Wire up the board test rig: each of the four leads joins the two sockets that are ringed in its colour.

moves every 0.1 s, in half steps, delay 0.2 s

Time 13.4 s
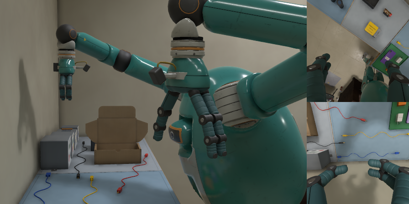C506 R427533567500600499516500401042t500470630i512529631m488529631e472498623 L519535406500600500438500578126t500575645i512426647m488426647e591494404

R511516479485492494500e501504507
R515518469480490492500e503508510
R520518463475490492500e502512512
R525522456471490490500e503514514
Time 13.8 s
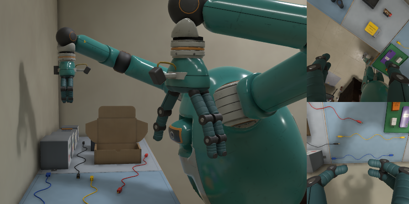C506 R429536562504599489521489403042t500470630i512529631m488529631e472499625 L519535406500600500438500578126t500575645i512426647m488426647e591493404

R529520451466490488500e504516517
R531518446461492484500e504518517
R534512443457494484500e505520519
R535504441453496483500e510516523
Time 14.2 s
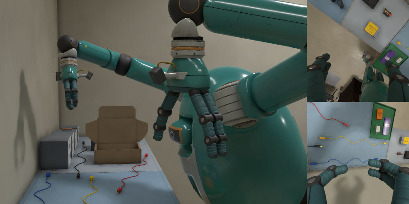C506 R436541551515593466525464410042t500470630i512529631m488529631e473503628 L519535406500600500438500578126t500575645i512426647m488426647e591493404

R533498440451500482500e511522526
R529490440447506481500e511524526
R524482443446512480500e513524527
R513476451446520478500e516526530
